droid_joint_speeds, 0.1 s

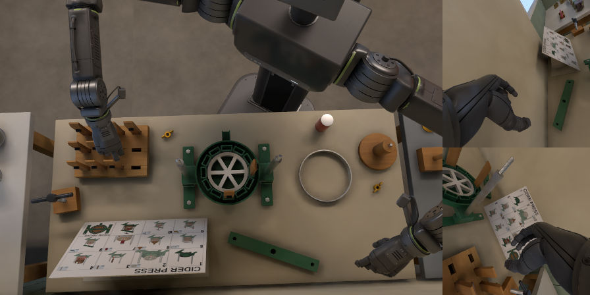R joints 113 73 -121 109 98 -41 -27, 507 -295 1008, 16 -12 -98, 58 82 0, 27, tips 13 19 105, 20 59 105, 5 59 105, -9 33 55, -18 33 50. L joints 124 98 -102 116 96 -68 1, 431 399 1142, 10 -4 -99, -93 34 -11, 32, tips 13 -9 104, 13 -70 106, 5 -36 62, -9 -34 56, -18 -32 50. Torso joints 748. Base. Camera 550 77 2048, -18 -11 -98, -50 87 0

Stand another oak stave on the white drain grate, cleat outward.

[-0.48, -0.32, -0.17, -0.32, -1.33, 0.48, 1.72, 0.66, 0.000, 0.000, 0.000, 0.000, 0.000, 0.000, 0.000, 0.000, 0.000, 0.000, 0.000, 0.000, 0.000, 0.000, 0.000, 0.00, 0.00, 0.00, 0.00, 0.00, 0.00, 0.00, 0.60, 0.000, 0.000, 0.000, 0.000, 0.000, 0.000, 0.000, 0.000, 0.000, 0.000, 0.000, 0.000, 0.000, 0.000, 0.000, 0.000, 0.000, 0.000, 0.00]
